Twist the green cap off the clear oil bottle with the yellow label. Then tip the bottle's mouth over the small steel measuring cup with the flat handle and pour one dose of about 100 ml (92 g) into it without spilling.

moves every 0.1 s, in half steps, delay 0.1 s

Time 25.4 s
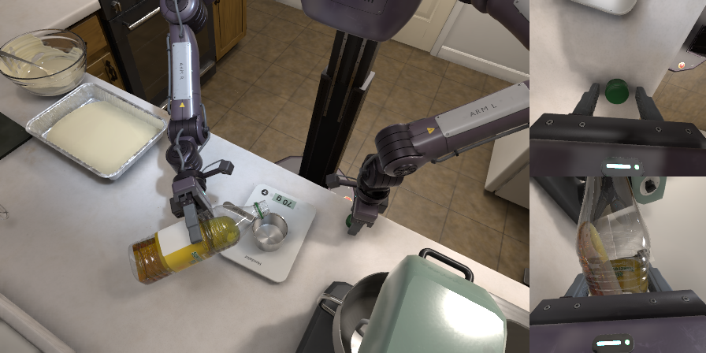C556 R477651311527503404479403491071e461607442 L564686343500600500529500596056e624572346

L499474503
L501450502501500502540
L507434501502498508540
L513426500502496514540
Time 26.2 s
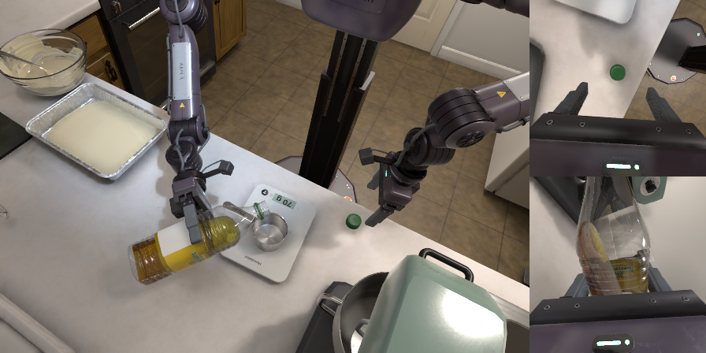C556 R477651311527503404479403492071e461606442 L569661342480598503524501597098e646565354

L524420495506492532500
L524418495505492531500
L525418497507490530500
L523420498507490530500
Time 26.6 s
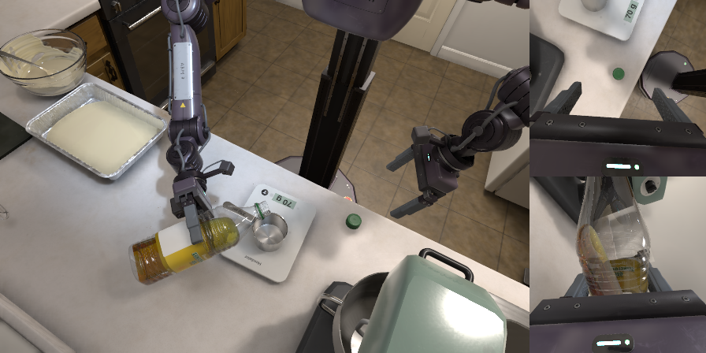C556 R477651311527503404479403492071e461606442 L574644341457590506517502599110e667567371

R500496504 L519434498505494526500
L513452500504496518500
L507474501502498510500
hold
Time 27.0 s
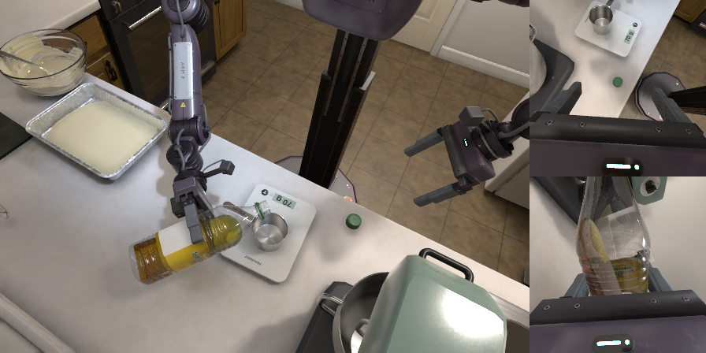C556 R477651311527503404479403492071e461606442 L578631340442581507512500599110e676571384

hold
hold
hold
hold
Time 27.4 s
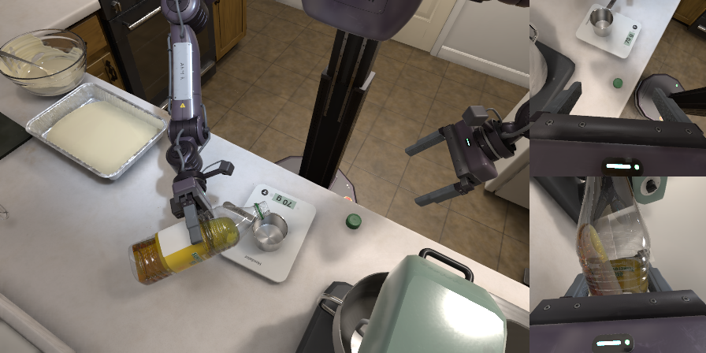C556 R477651311527503404479403491071e461606442 L578631340441581507512500599110e676571384

R498494505 L498498505
R497494508 L496498506
hold
hold
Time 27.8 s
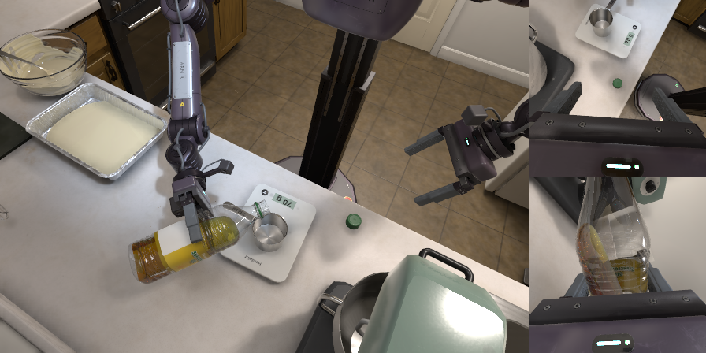C556 R477651311527503404479403491071e461606442 L578631340441581507512500599110e676571384

hold
R501494502497500503500
R499492503496500506500
R500490504495500509500
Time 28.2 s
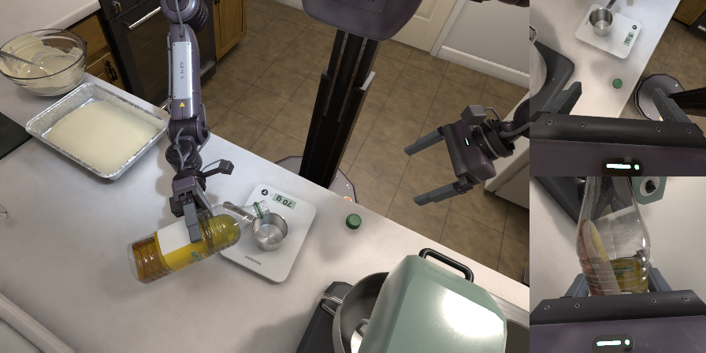C556 R477651311527502404481402492071e461606442 L578631340441581507512500599110e676571384

R497490503496500511500
R497494503494500511500
R499500503494500511500
R502508504496500511500
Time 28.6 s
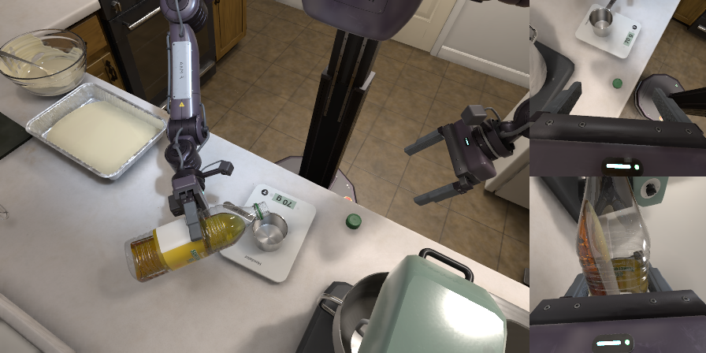C556 R477650311527501404488401496071e461606442 L578631340441581507512500599110e676571384

R500510504496500511500
R500512504494500511500
R500514504494500511500
R502512505496500511500
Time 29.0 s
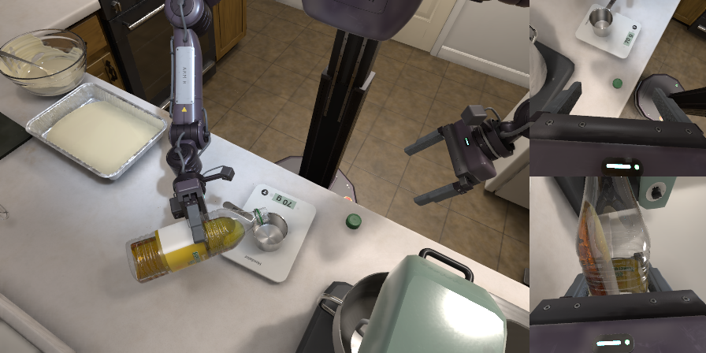C556 R477653311527500404496400499071e463608441 L578631340441581507512500599110e676571384

R502508504496500511500
R500506504497500508500
R500504504498500505500
hold
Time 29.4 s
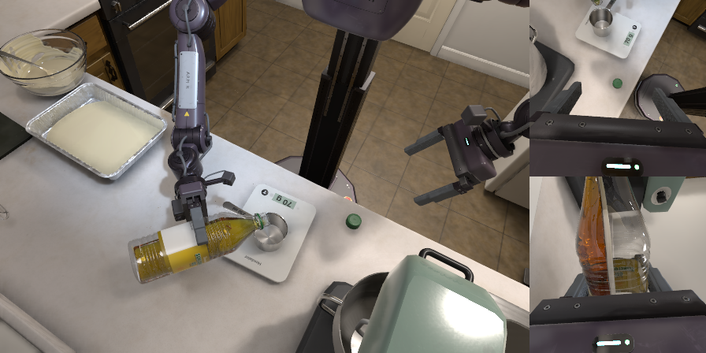C556 R477656311527500404502400501071e465610440 L578631340441581507512500599110e676571384

hold
hold
hold
hold
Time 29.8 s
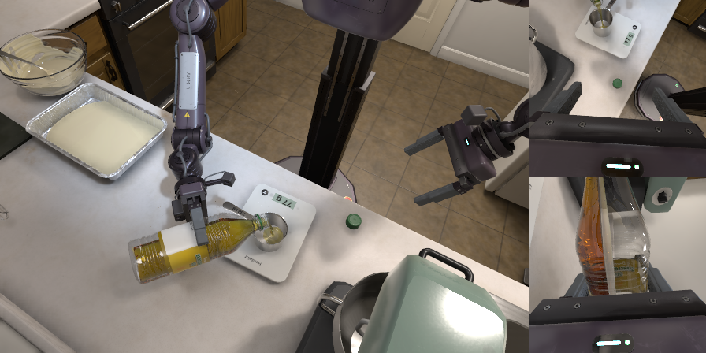C556 R477656311527500404503400501071e466610439 L578631340441581507512500599110e676571384

hold
hold
hold
hold
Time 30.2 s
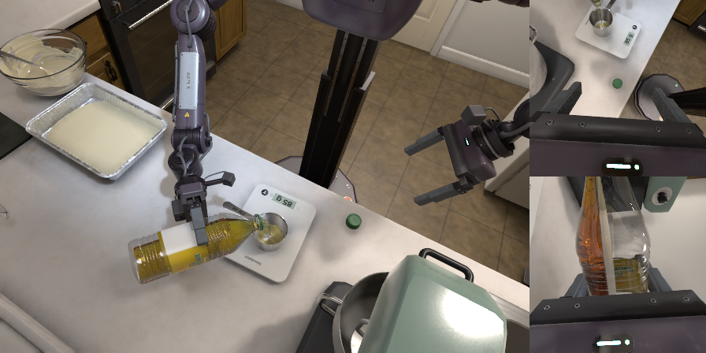C556 R477656311527500404503400501071e466610439 L578631340441581507512500599110e676571384

hold
hold
hold
hold
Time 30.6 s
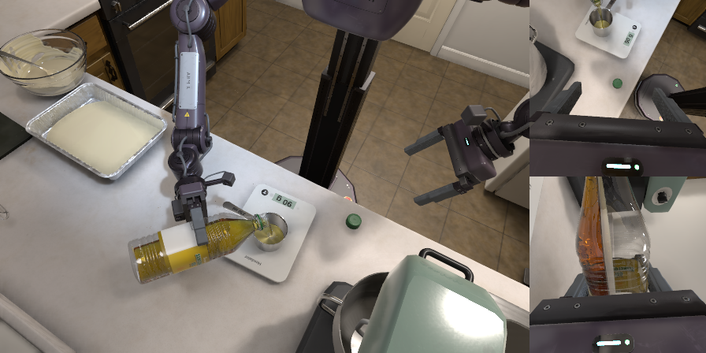C556 R477656311527500404503400501071e466610439 L578631340441581507512500599110e676571384

hold
R500494504497500503500
R502494505496500506500
hold
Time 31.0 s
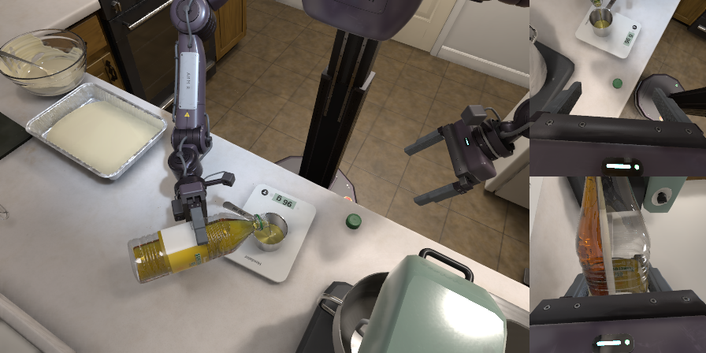C556 R477656311527499404505400502071e466610439 L578631340441581507512500599110e676571384

hold
hold
hold
hold
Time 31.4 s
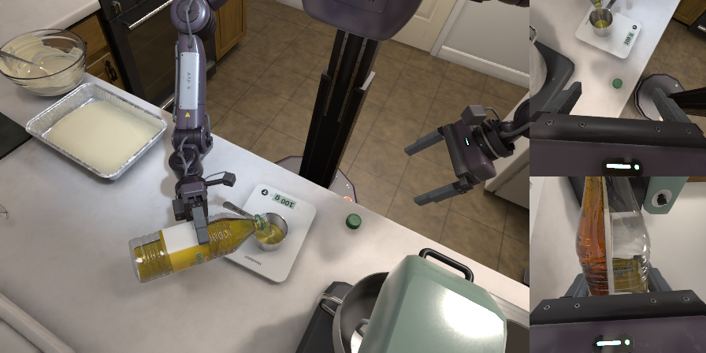C556 R477656311527499404506400502071e466610439 L578631340441581507512500599110e676571384

hold
hold
hold
hold
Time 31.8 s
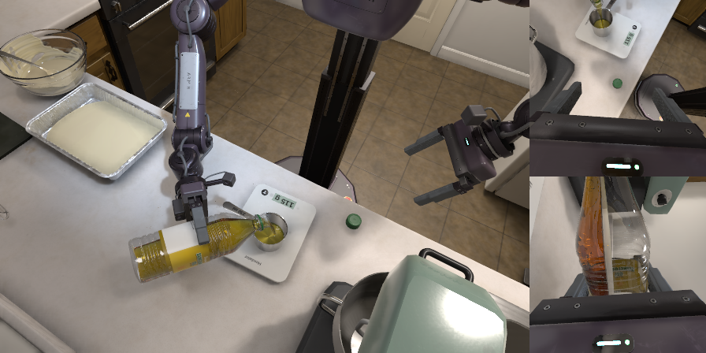C556 R477656311527499404506400502071e466610439 L578631340441581507512500599110e676571384

hold
hold
hold
hold
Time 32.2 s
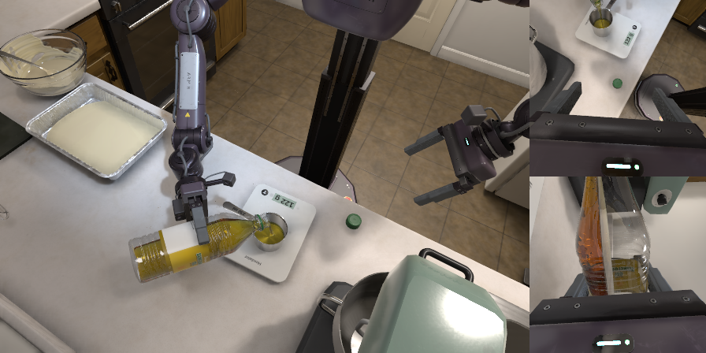C556 R477656311527499404506400502071e466610439 L578631340441581507512500599110e676571384

hold
R500494504499500503500
hold
R499494503499500503500
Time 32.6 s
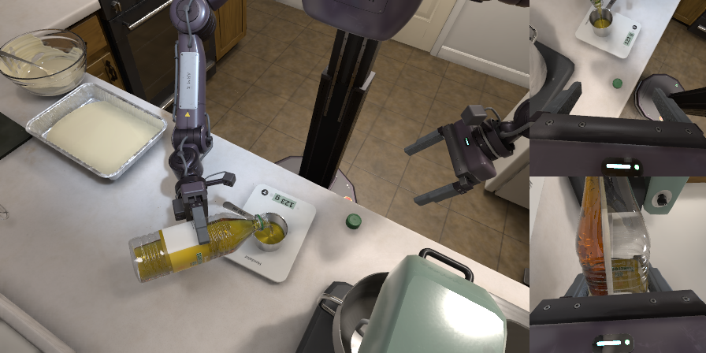C556 R477656311527499404507400503071e466610439 L578631340441581507512500599110e676571384

hold
hold
hold
hold
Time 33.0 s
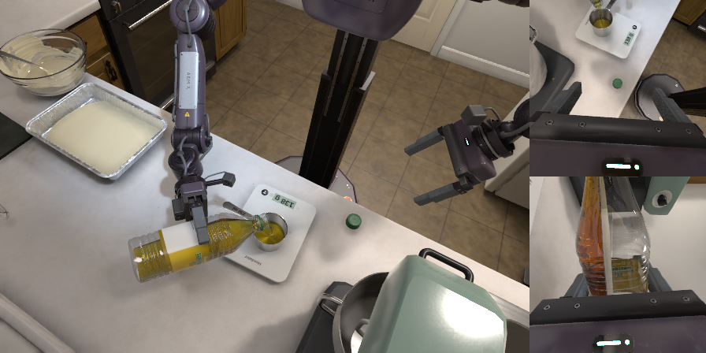C556 R477656311527500404508400503071e465609439 L578631340441581507512500599110e676571384

hold
hold
hold
hold
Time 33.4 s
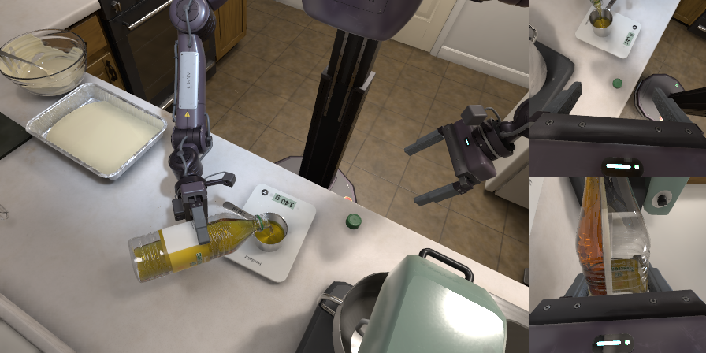C556 R477656311527499404508400503071e465610439 L578631340441581507512500599110e676571384

hold
hold
hold
R500496504499500498500
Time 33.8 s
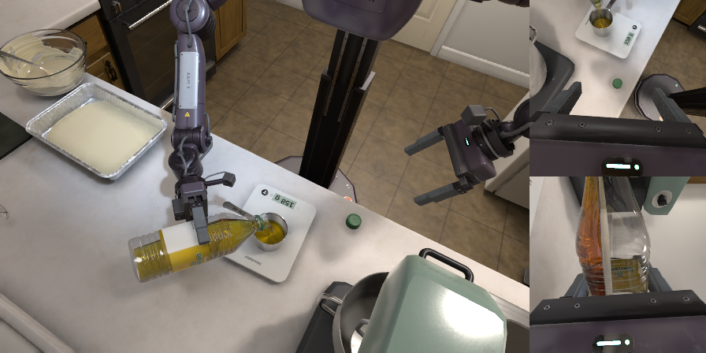C556 R477656311527499404507400503071e465610439 L578631340441581507512500599110e676571384

R498490505504500489500
R497480503508500479500
R496468502509500476500
R499464503509500476500
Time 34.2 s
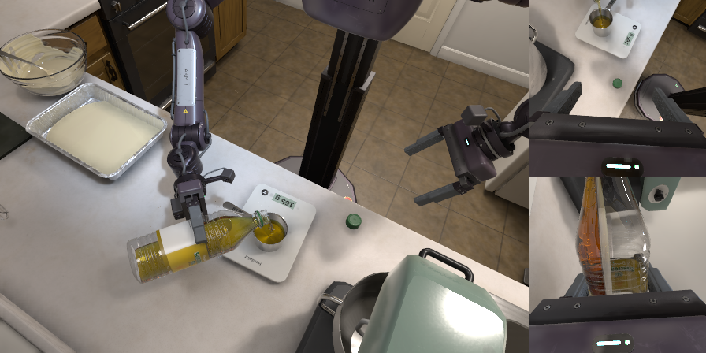C556 R477654311527501404496400498071e464609441 L578631340441581507512500599110e676571384

R500472504505500482500
R500488504502500490500
hold
R501498502500500500500
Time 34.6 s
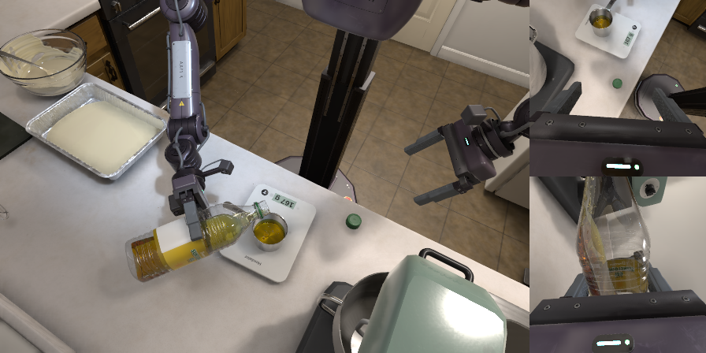C556 R477650311527501404485401494071e460606443 L578631340441581507512500599110e676571384

hold
R500496504
hold
hold
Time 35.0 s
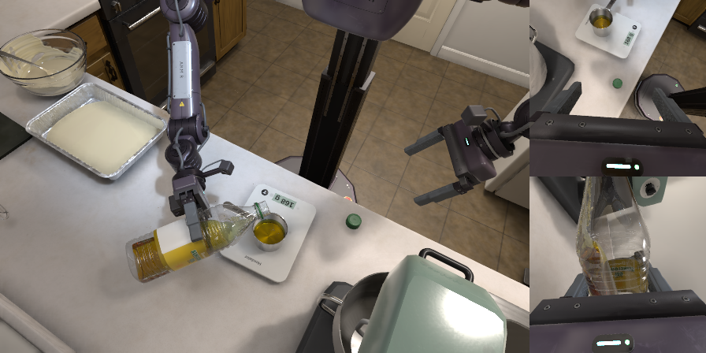C556 R477650311527502404485401494071e460606443 L578631340441581507512500599110e676571384

hold
hold
hold
hold
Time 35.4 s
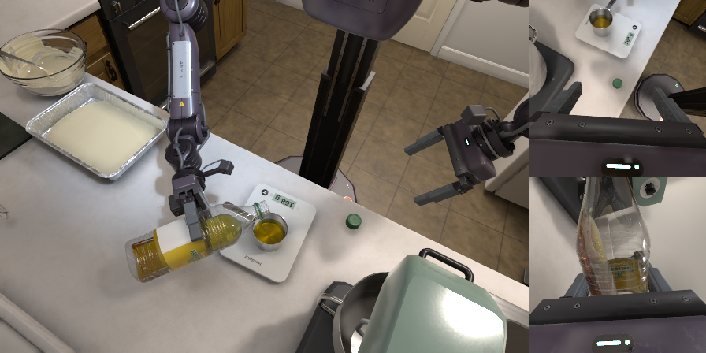C556 R477650311527502404485401494071e460606443 L578631340441581507512500599110e676571384

R500496509500500500500
R501494530504500489500e482490515
R499492555508500479500
R496492572511500471500
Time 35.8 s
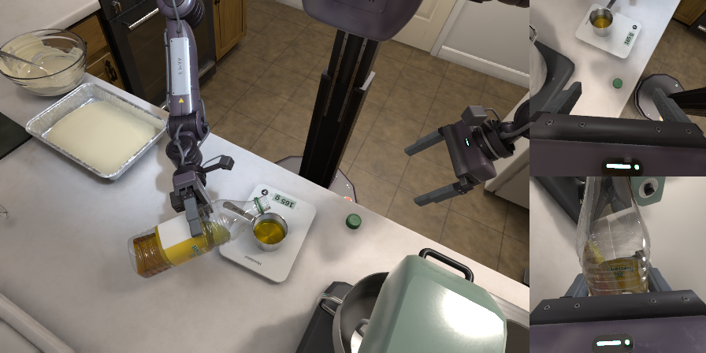C556 R477650315527503404479403491071e458605445 L578631340441581507512500599110e676571384

R497492580512498468500
R498492582512498468500
R500492581512498468500
R500494581513498466500
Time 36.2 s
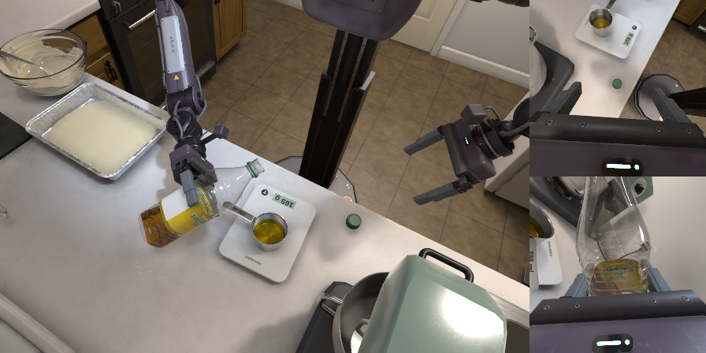C556 R476649332528506404456412482071e450602460 L578631340441581507512500599110e676571384

R500494581513498466500e480482562
R500494581511498466500e484480560
R500492581512500468500e488480560
R500494581512500468500e492478563
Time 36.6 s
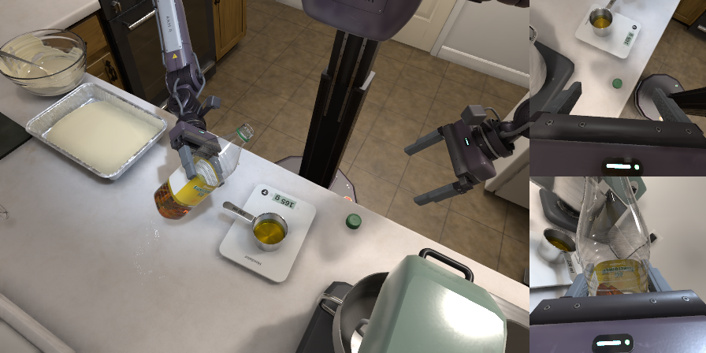C556 R476648350530508405434429473071e445597475 L578631340441581507512500599110e676572384

R501494583511498466500e494478560
R500494581513498466500
R500496581514498467500
R500494581512498468500
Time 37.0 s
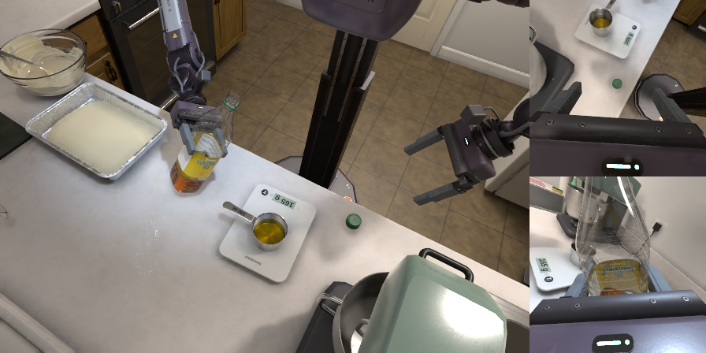C556 R476647368533510406419452467071e444592489 L578631340442581507512500599110e676572384

R500496581512500468500
R500494581513500466500
R502494581513500466500
R501498579512498468500
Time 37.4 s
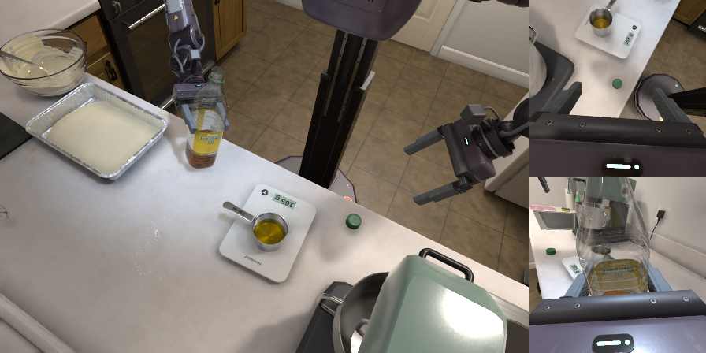C556 R476646385536510407410479463071e445585503 L578631340441581507512500599110e676572384

R500504572511498471500
R500522548506500480500
R502538523504500489500
R502536508
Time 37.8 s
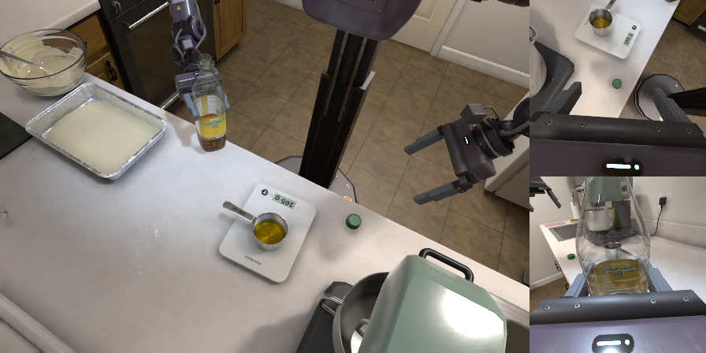C556 R476649398538510408408499462071e447580510 L578631341441581507512500599110e676571384

R499524503
R501512502
hold
hold
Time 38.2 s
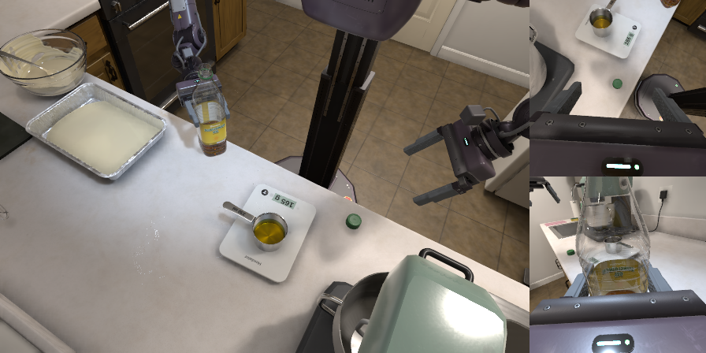C556 R476654398538510408408500462071e446584508 L577631340442581507512500599110e676571384

hold
hold
hold
R502498499
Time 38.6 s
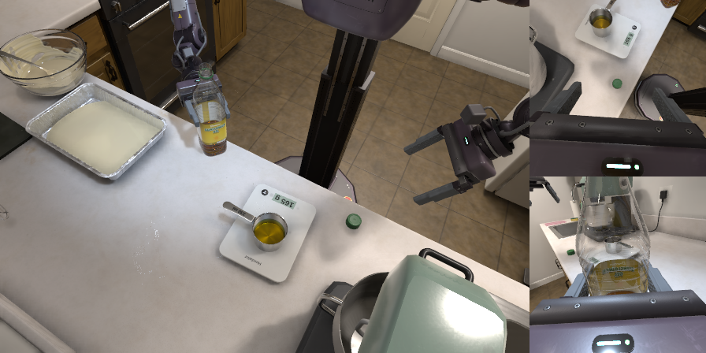C556 R476654399538510408408500462071e446584508 L577631340442581507512500599110e676571384

R501500497
L502498504
hold
hold
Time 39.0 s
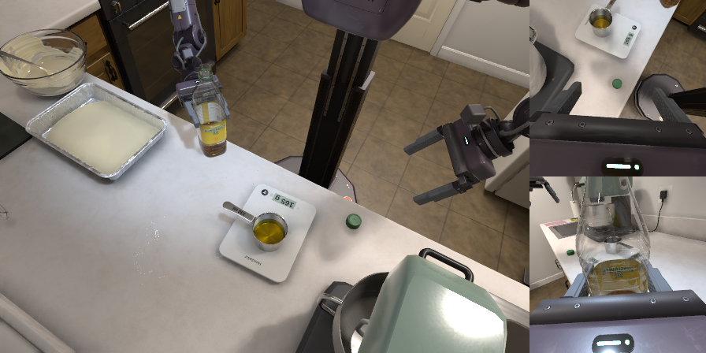C556 R476654398538510408408500462071e446584507 L578631340442581507512500599110e676571384

R501500502500500500523
hold
hold
hold
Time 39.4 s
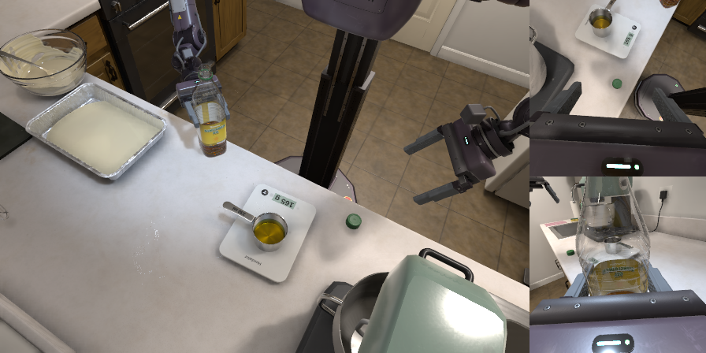C556 R476654398538510408408500461071e446584507 L577631340442581507512500599110e676571384

hold
hold
R502498504500500500516
R495494522
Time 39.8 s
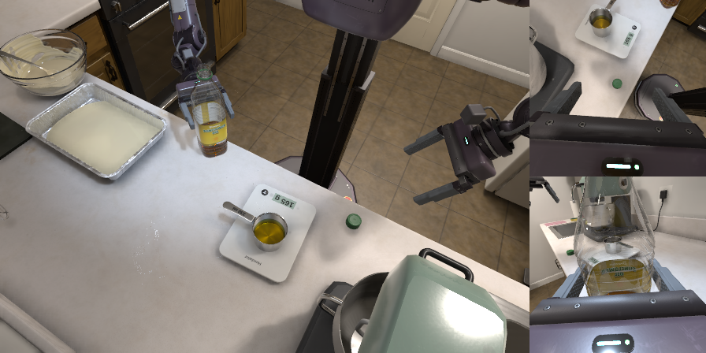C556 R476655398538510408408500462101e446584507 L578631340442581507512500599110e676571384

R483490545
R475486564
R471482575497500499500
R468476583495500498500
